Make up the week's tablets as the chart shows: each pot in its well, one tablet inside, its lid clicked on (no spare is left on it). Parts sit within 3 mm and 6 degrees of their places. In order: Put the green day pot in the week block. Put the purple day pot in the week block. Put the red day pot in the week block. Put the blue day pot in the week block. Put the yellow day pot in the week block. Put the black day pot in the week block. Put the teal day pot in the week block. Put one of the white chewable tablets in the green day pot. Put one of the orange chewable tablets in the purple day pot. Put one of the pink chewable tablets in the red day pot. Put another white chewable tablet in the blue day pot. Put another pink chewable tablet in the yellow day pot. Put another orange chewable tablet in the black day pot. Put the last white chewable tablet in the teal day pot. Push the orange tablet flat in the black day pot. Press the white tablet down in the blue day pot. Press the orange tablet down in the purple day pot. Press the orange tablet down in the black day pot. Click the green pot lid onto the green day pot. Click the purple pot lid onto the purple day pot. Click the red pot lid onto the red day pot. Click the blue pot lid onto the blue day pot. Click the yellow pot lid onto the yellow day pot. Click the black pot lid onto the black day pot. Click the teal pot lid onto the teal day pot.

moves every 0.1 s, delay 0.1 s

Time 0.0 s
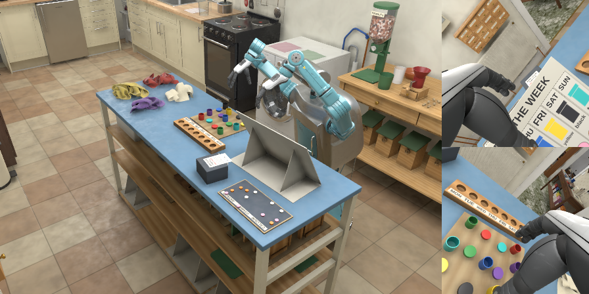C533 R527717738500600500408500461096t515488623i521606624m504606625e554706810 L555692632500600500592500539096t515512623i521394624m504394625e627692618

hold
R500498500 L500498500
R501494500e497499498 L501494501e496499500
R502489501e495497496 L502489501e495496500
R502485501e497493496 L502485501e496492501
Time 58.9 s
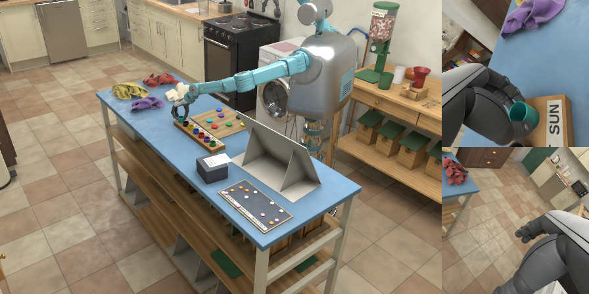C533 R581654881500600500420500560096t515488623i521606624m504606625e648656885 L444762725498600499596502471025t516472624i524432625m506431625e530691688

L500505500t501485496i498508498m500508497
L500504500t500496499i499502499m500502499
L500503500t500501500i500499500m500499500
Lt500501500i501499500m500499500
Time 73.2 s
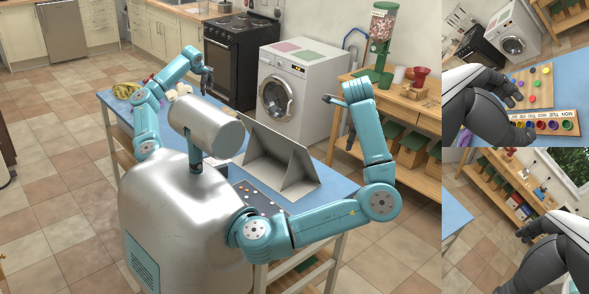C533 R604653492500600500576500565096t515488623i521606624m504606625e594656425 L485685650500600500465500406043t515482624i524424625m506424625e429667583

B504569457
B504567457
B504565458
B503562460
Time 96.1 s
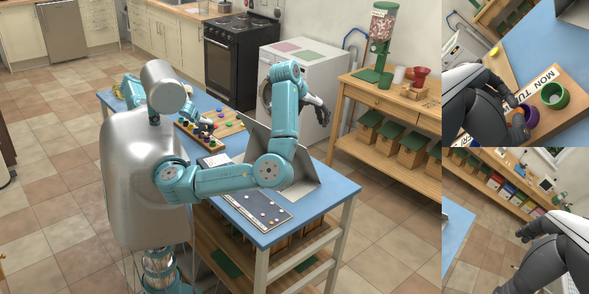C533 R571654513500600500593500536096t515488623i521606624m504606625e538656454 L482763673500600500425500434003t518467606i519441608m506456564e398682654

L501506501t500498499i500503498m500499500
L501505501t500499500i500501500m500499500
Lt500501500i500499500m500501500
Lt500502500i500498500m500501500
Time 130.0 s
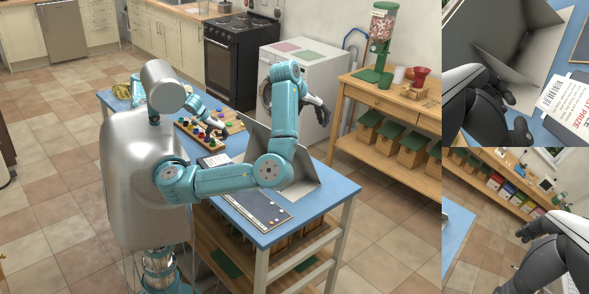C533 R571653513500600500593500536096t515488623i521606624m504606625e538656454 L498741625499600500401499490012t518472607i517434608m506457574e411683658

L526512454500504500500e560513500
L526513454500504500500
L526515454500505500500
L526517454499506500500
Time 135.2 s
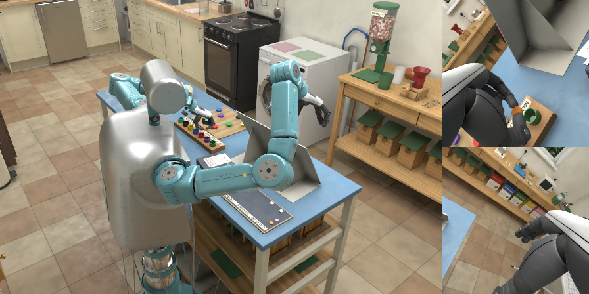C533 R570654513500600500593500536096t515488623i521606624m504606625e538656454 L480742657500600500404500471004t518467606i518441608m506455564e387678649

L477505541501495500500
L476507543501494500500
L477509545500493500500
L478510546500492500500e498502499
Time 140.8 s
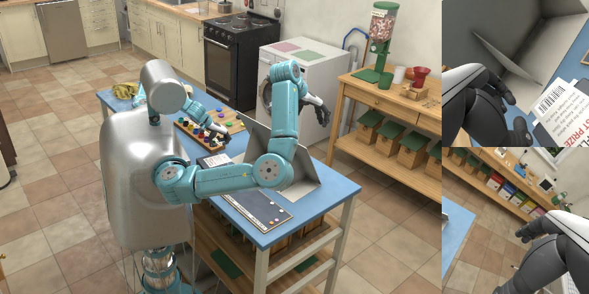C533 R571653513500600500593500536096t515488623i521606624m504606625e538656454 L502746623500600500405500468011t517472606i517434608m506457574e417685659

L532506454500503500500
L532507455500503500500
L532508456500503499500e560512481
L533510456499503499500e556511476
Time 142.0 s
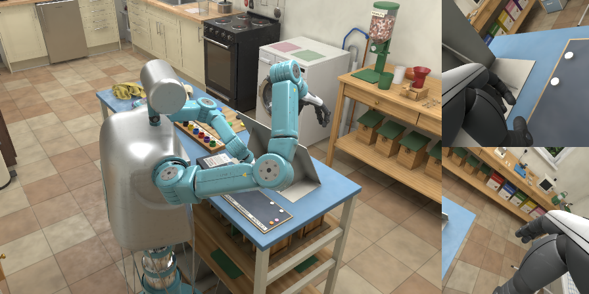C533 R571654513500600500593500536096t515488623i521606624m504606625e538656454 L545760568499600500401499483011t517472606i517434608m506457574e483701629

L529521467500505499500e517510463
L520520477
L511517488500502499500
L505510497
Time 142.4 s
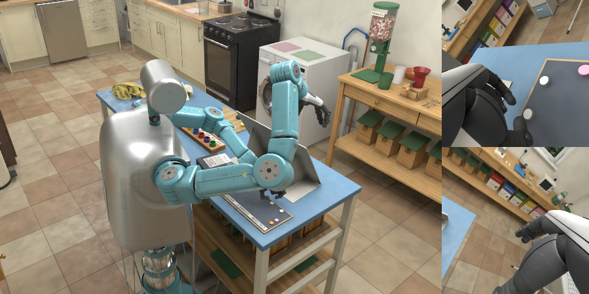C533 R571654513500600500593500536096t515488623i521606624m504606625e538656454 L556769555499600500401499489011t517472606i517434608m506457574e491705614

hold
hold
hold
L499504500
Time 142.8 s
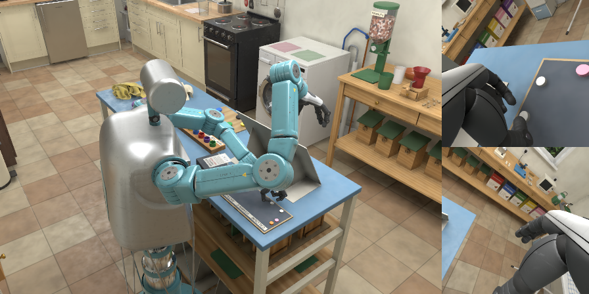C533 R571654513500600500593500536096t515488623i521606624m504606625e538656454 L557770555500600500401500489011t517472606i517434608m506457574e492706612

L499508500
L499509500
L500507500t501497500i501504499
L500505500t501495500i501506499
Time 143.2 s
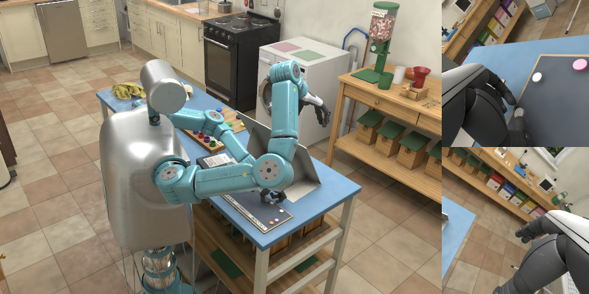C533 R571654513500600500593500536096t515488623i521606624m504606625e538656454 L556773555500600500401500489011t517472606i517434608m506457574e491707612

L500503500
Li500505500
Li500505500
Lt500502500i499500500
Lt500501499i500501499m500500499
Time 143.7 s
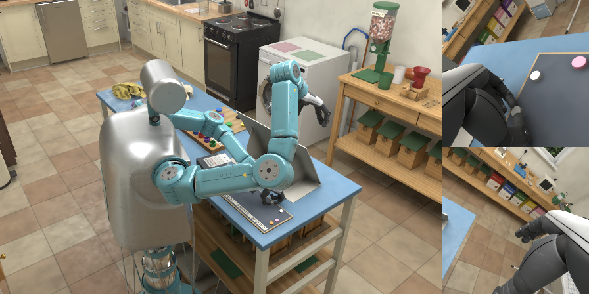C533 R571654513500600500593500536096t515488623i521606624m504606625e538656454 L556774555500600500401500489004t518467607i518441608m506457574e491708611

Lt500499498i501502498m500500497
Lt500497499i501504499
L500499500m500500497
L500495501m500500497
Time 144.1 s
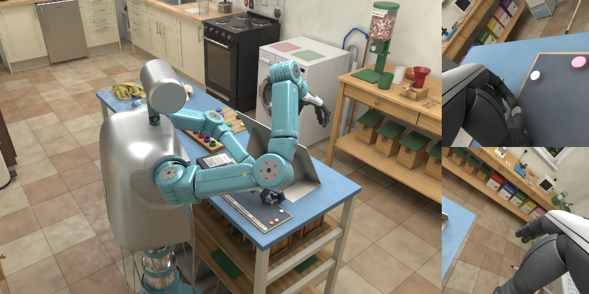C533 R571654513500600500593500536096t515488623i521606624m504606625e538656454 L556774555500600500401500489004t518468606i519441608m506456571e491708611

L498489502t500497499i500504498m500500497
L494480508m500500497
L489473516500499500500m500500497e496484522
L482472524e491482530
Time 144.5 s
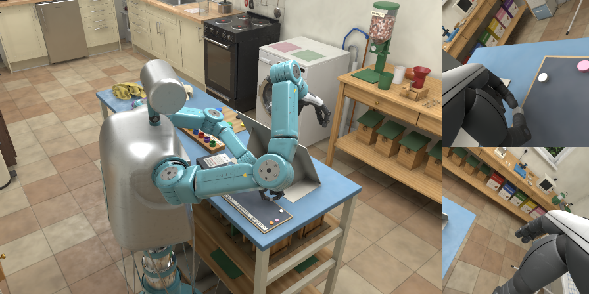C533 R571654513500600500593500536096t515488623i521606624m504606625e538656454 L554768557500600500401500489003t518467606i518441608m506456567e490706614

L477475530500498500500t500497498i501505498m500499498e485484535
L475480533e481487535
L475484533500498501500
L474487533500498501500
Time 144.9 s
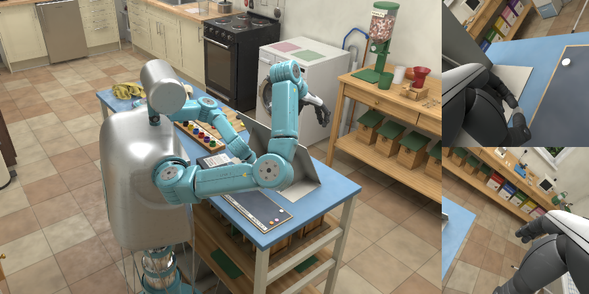C533 R571654513500600500593500536096t515488623i521606624m504606625e538656454 L545758570501600500401501487003t518467606i518441608m506455565e484699628

L474489534500498501500
L474491535500497501500
L474492534500497500500e469489528
L473493534500497500500
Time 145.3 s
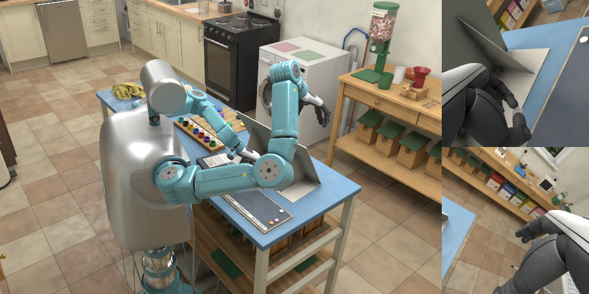C533 R571654513500600500593500536096t515488623i521606624m504606625e538656454 L533753584500600499401500483003t518467606i518441608m506455565e472697642

L473493535500497501500
L473494535501496501500
L473494535501496501500t500498499i501504498
L474495535500496501500
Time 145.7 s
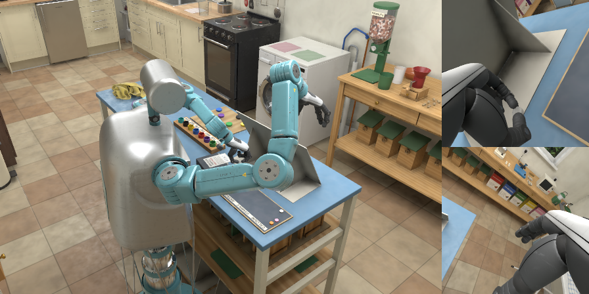C533 R571654513500600500593500536096t515488623i521606624m504606625e538656454 L521750599500600500402500478003t518467606i518441608m506455565e457693652

L474496534500495500500t500499499m500500501
L475497534500495500500m500501502
L476496533500495500500
L476497533500495501500m500500502
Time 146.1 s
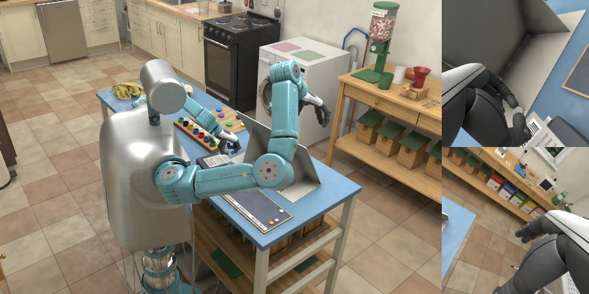C533 R571654513500600500593500536096t515488623i521606624m504606625e538656454 L510748614501600500404500472003t518467606i519441608m506456566e437690658

L476498532500495501500
L477499532500494500500
L478499531500494500500
L479499530500495500500
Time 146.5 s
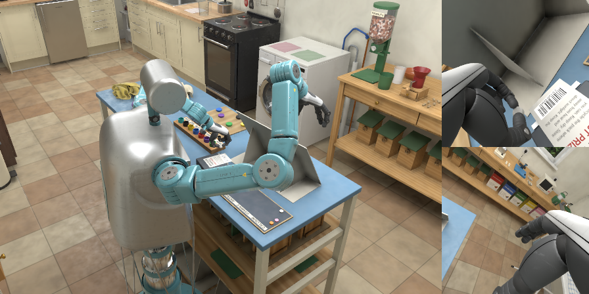C533 R571654513500600500593500536096t515488623i521606624m504606625e538656454 L500748627500600500407500464003t518467606i519441608m506456568e419686659

L479499529500495501500
L480500529501495501500
L481501529501495500500
L482501528500495500500
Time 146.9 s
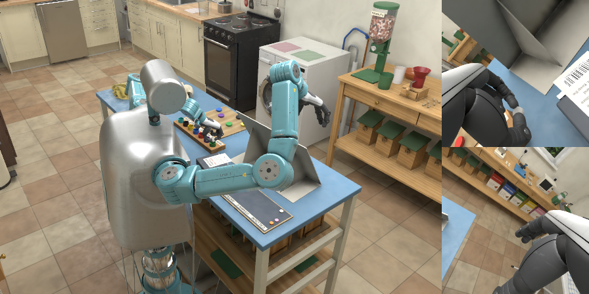C533 R571654513500600500593500536096t515488623i521606624m504606625e538656454 L491747640500600500410500457003t518467606i519441608m506456568e404682656

L482501527500495500500e476496491
L483501526500495500500e478498491
L484501526500495500500e480498491
L484502526500496500500
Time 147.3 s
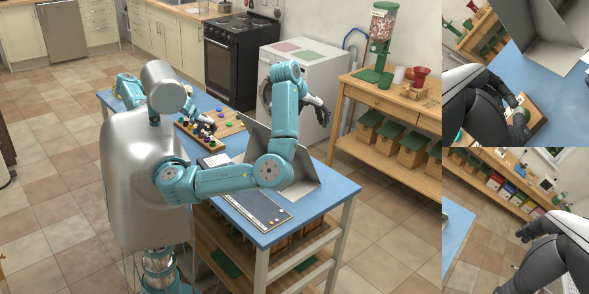C533 R571653513500600500593500536096t515488623i521606624m504606625e538656454 L483748651500600500413500451003t518467606i519441608m506456568e393680652

L484503526500496500500
L485503525500496500500
L485502524500496500500
L485502524500496500500
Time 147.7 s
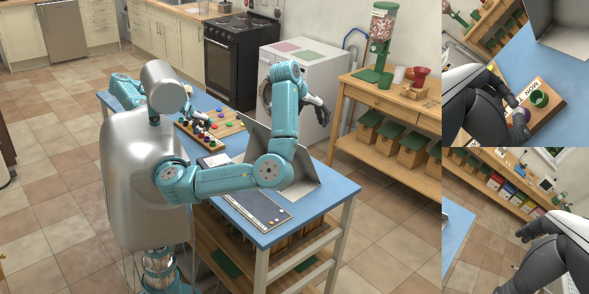C533 R571654513500600500593500536096t515488623i521606624m504606625e538656454 L476749662500600500416500446003t518467606i519441608m506456568e387679649

L486503524500496500500
L487503524501496500500
L488503523501497500500
L488503523500497500500e495500497
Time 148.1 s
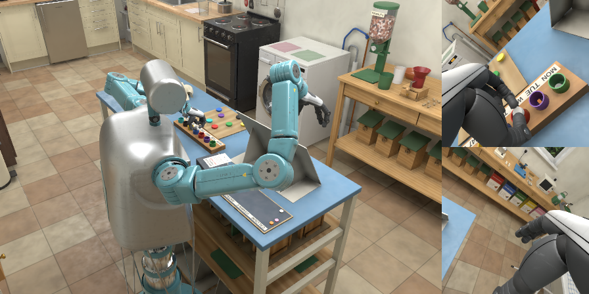C533 R571654513500600500593500536096t515488623i521606624m504606625e538656454 L470750672500600500419500441003t518467606i519441608m506456568e383677646

L487504523500497500500e495500497
L488504522500497500500e499500499
L489504522500497500500e498499499
L489503522
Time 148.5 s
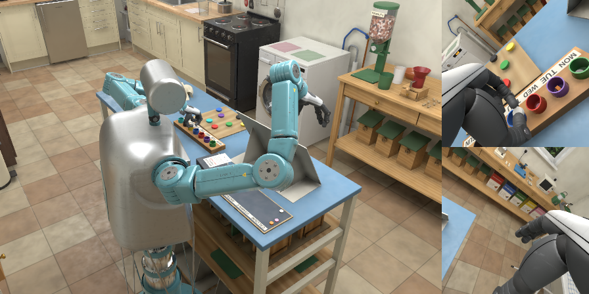C533 R571653513500600500593500536096t515488623i521606624m504606625e538656454 L465752682500600500422500438003t518467606i519441608m506456568e382677645

L489503521500498500500
L489504521500497500500
L490504521
L491504520501498500500
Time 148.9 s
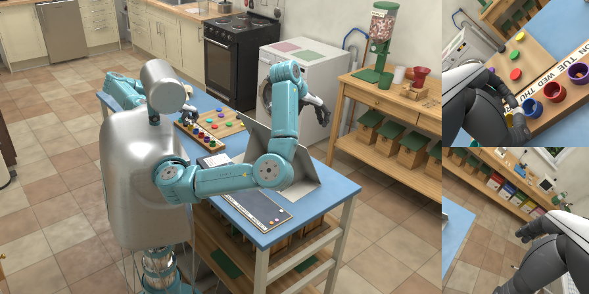C533 R571654513500600500593500536096t515488623i521606624m504606625e538656454 L460753691500600499424500435003t518467606i519441608m506456568e382676646

L491504519501498500500
L490504519500498500500
L490504519500498500500
L491503519
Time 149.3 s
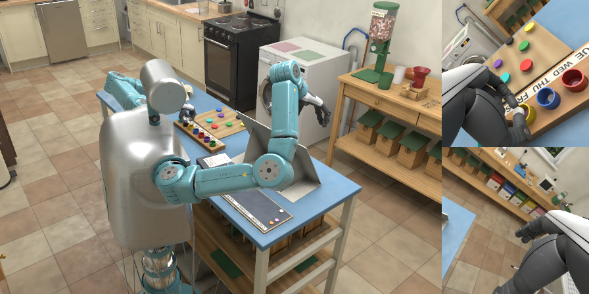C533 R571654513500600500593500536096t515488623i521606624m504606625e538656453 L456755699500600500426500433003t518467606i519441608m506456568e383676647

L492504518500498501500
L493504517
L493504516500499500500e503506502
L492504516501499500500
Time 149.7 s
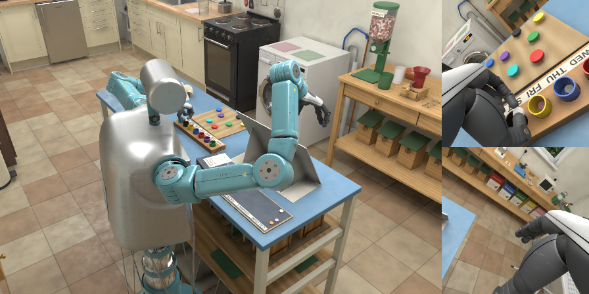C533 R571654513500600500593500536096t515488623i521606624m504606625e538656453 L453757707500600500427499431003t518467606i519441608m506456568e386677648

L492504516501498500500
L493504516
L493504516500499500500
L493505516500499500500
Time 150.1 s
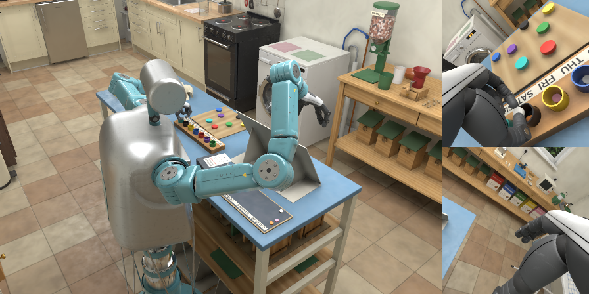C533 R571654513500600500593500536096t515488623i521606624m504606625e538656454 L449758713500600500429500430003t518467606i519441608m506456568e388679649

L493505515500499500500
L493505515500499500500
L494505514500499500500
L494505512
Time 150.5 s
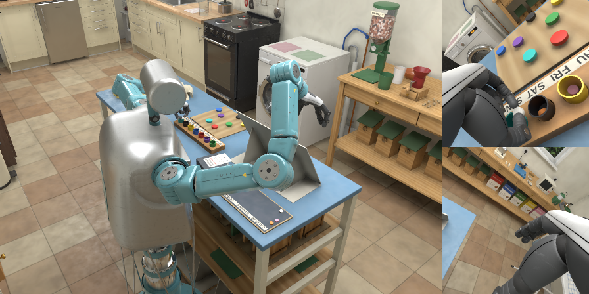C533 R571654513500600500593500536096t515488623i521606624m504606625e538656454 L446761720500600500430500429003t518467606i519441608m506456568e391681651

L496505510500499500500
L496504508
L497504506501499500500
L498504505
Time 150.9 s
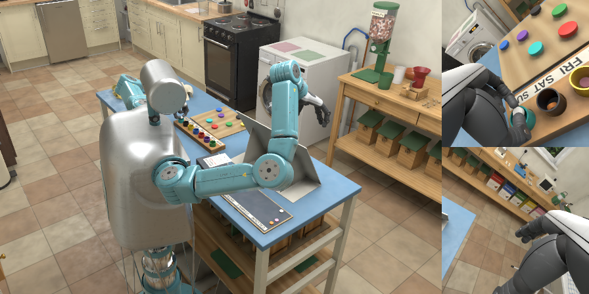C533 R571654513500600500593500536096t515488623i521606624m504606625e538656454 L444762724500600500430500428003t518467606i519441608m506456568e394682653

L498504505
hold
hold
L500500500
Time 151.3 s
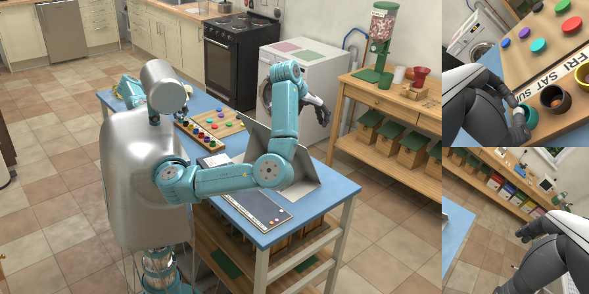C533 R571654513500600500593500536096t515488623i521606624m504606625e538656454 L444764725500600500431500428003t518467606i519441608m506456568e395683653

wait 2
L499502501
L499503501t500499500i500503499
L499503501499500500500i500501500
Lt500501500i500499500
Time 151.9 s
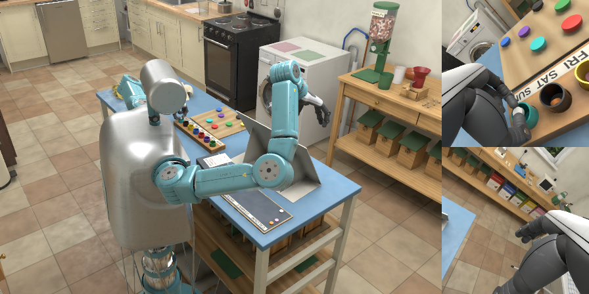C533 R571654513500600500593500536096t515488623i521606624m504606625e538656454 L444764726500600500431500428003t518467607i518441608m506456568e396683654

Li500498500
Lt500502500i500497500
Lt500505501i500494500m500500502
Lt499504500i499494499m500501504
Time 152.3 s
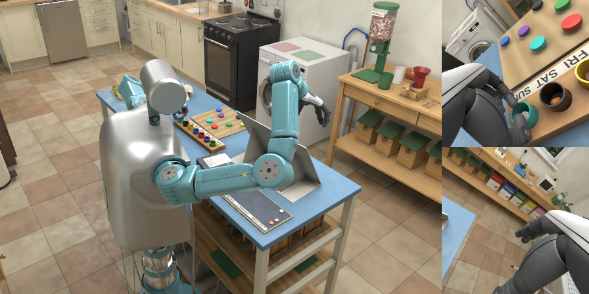C533 R571654513500600500593500536096t515488623i521606624m504606625e538656454 L443765726500600499431500428006t518469607i519439609m506456568e396683654

Lm500501505
hold
Lm500500502
Lm500500501
Lm500500501
hold
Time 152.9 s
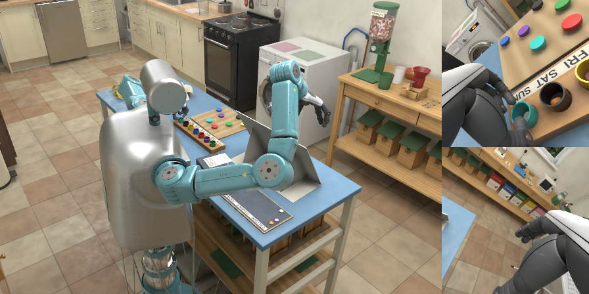C533 R571654513500600500593500536096t515488623i521606624m504606625e538656454 L443765726500600499431500428012t517472607i518434608m506457574e396683654

hold
L499493502
L498485505
L497477508
L497472510
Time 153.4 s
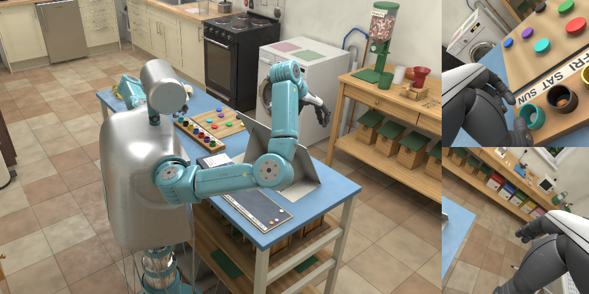C533 R571654513500600500593500536096t515488623i521606624m504606625e538656454 L443760727500600500431500428012t517472607i518434608m506457574e396683653

L497476509
L497483507
L498492504
hold
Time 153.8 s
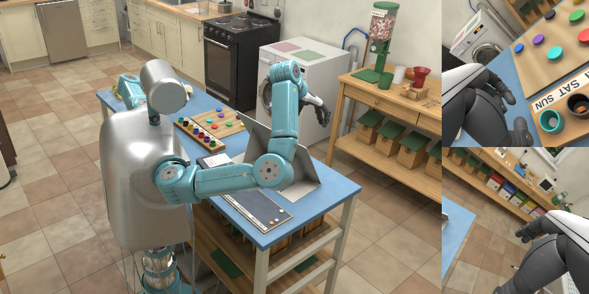C533 R571654513500600500593500536096t515488623i521606624m504606625e538656454 L442751731500600499431500428012t517472607i518434608m506457574e395682653

hold
L501500500
hold
L500500500t513494502i499491505m500500506
Lt535477500i500466510m498490531
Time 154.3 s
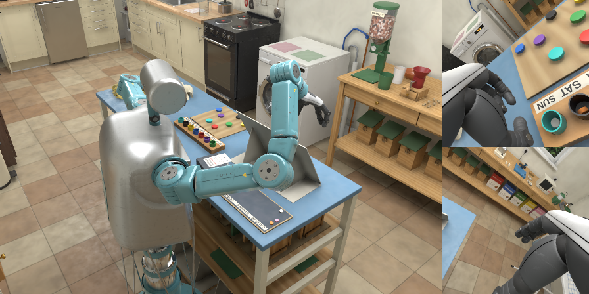C533 R571654513500600500593500536096t515488623i521606624m504606625e538656454 L442751731500600499431500428012t517472607i518434608m506457574e395682653

Lt546459489i503442501m497447551
Lt535446475i507441489m498403529
Lt508445467i508458481m500403495
Lt490460474i507481486m502441476
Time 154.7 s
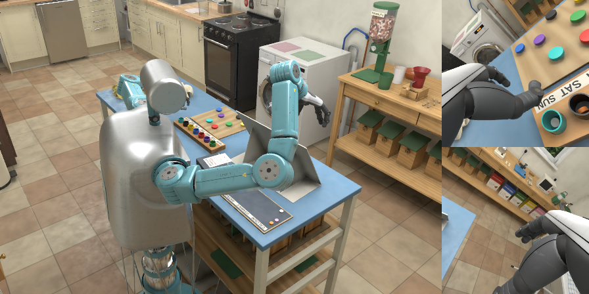C533 R571654513500600500593500536096t515488623i521606624m504606625e538656454 L441751731500600499431500428028t565436599i520377612m503407627e395682653

Lt488479486i504496496m501488492
Lt492495498i502503503m500508506
Lt496507510i502512511m500551521
Lt491516516i502523517m501594496
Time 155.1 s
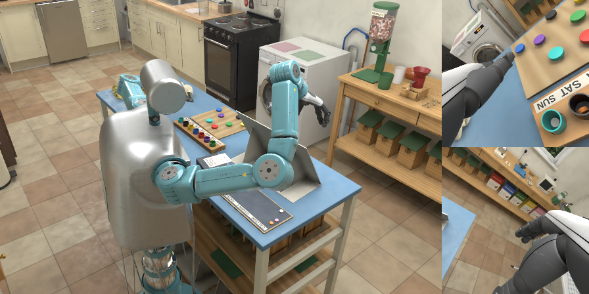C533 R571654513500600500593500536096t515488623i521606624m504606625e538656454 L442751731500600499431500428024t558397574i526360601m504356610e395682653

Lt482521517i503520514m501592455
Lt479517510i502513508m500555442
Lt485509504i500509505
Lt494503501i499508503
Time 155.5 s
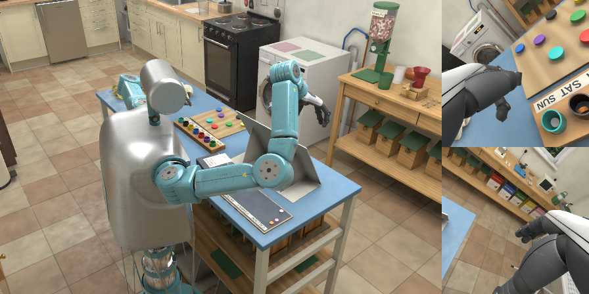C533 R571654513500600500593500536096t515488623i521606624m504606625e538656454 L441751731500600499431500428000t539417593i529382618m505459581e395682653

Lt499503501m500500493
L499501499m500499495
L495504494500501500500
L488508488501502500500t499501500
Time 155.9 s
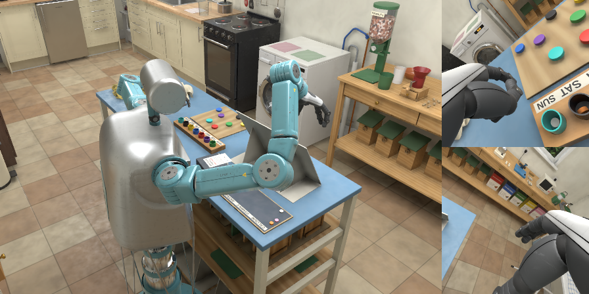C533 R571654513500600500593500536096t515488623i521606624m504606625e538656454 L441751731500600499431500428000t533421594i529391621m506461565e395682653

L481513480501504500500
L476517474500505500500
L478517476499505500500
L484514483499504500500
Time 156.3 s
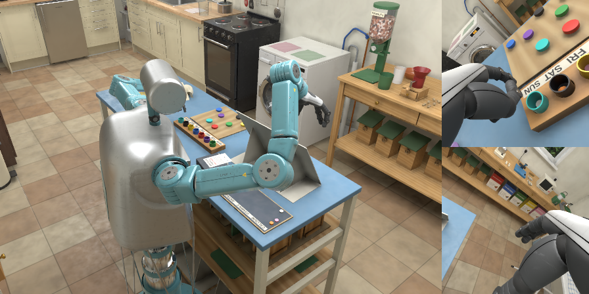C533 R571654513500600500593500536096t515488623i521606624m504606625e538656454 L434757723500600501427500432000t533422594i529391621m506460564e386681649

L492508491
hold
hold
hold
